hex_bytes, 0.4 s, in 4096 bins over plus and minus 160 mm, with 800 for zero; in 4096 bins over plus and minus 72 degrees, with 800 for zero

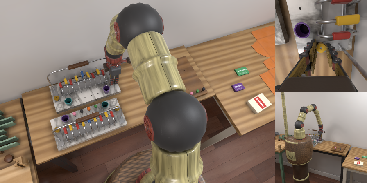R -39 977 565, -3 100 4, -36 -5 93, 24. Base. Camera 1005, 9 89 45, 99 -10 0

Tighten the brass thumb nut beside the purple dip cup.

7FB80F80180080080BE35800800800
